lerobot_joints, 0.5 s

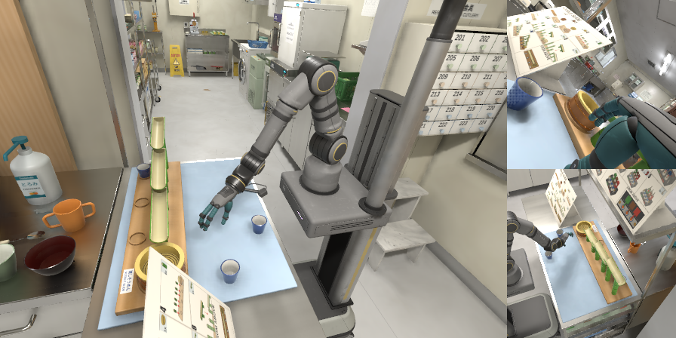R joints -21 18 -14 137 -41 -41 23, 468 140 94, 33 22 -92, 76 52 39, 67, tips 13 -1 105, 18 79 106, 3 80 105. Torso joints 580. Base. Camera 534 706 651, -25 -81 -54, -97 25 6
{"j1.pos": -21.1, "j2.pos": 18.0, "j3.pos": -14.5, "j4.pos": 137.0, "j5.pos": -40.9, "j6.pos": -41.2, "j7.pos": 23.2, "grip.pos": 84, "thumb_x.pos": 12.5, "thumb_y.pos": -0.7, "thumb_z.pos": 104.6, "index_x.pos": 17.9, "index_y.pos": 78.9, "index_z.pos": 105.7, "middle_x.pos": 3.4, "middle_y.pos": 79.5, "middle_z.pos": 105.2, "t1.pos": 579.8, "forward.pos": 0.0, "left.pos": 0.0, "turn_left.pos": 0.0}

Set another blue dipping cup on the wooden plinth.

{"j1.pos": -30.7, "j2.pos": 23.3, "j3.pos": -7.6, "j4.pos": 128.3, "j5.pos": -43.3, "j6.pos": -34.5, "j7.pos": 26.3, "grip.pos": 83, "thumb_x.pos": 12.6, "thumb_y.pos": 0.0, "thumb_z.pos": 105.1, "index_x.pos": 17.1, "index_y.pos": 79.0, "index_z.pos": 105.5, "middle_x.pos": 3.4, "middle_y.pos": 79.9, "middle_z.pos": 105.4, "t1.pos": 580.1, "forward.pos": 0.2, "left.pos": 0.2, "turn_left.pos": 0.0}
